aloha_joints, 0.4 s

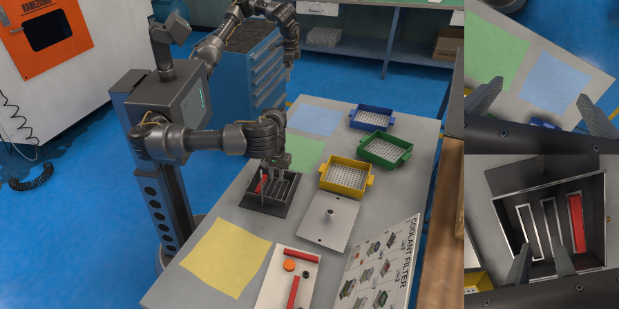R joints 98 3 -109 103 -70 4 -73, 453 -32 95, 0 0 -100, -99 14 0, 29. L joints 148 55 -141 110 -81 28 133, 436 459 309, 0 0 -100, 0 100 0, 110. Torso joints 750. Base. Camera 619 -991 1041, -26 72 -64, 96 26 -9
[2.592, 0.954, -2.457, 1.921, -1.415, 0.495, 2.327, 1.00, 1.714, 0.059, -1.909, 1.803, -1.218, 0.066, -1.266, 0.27, 0.750, 0.000, 0.000, 0.000]

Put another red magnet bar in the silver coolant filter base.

[2.591, 0.952, -2.456, 1.922, -1.415, 0.496, 2.329, 1.00, 1.730, 0.059, -1.978, 1.433, -1.197, 0.214, -1.617, 0.31, 0.750, 0.000, 0.000, 0.000]
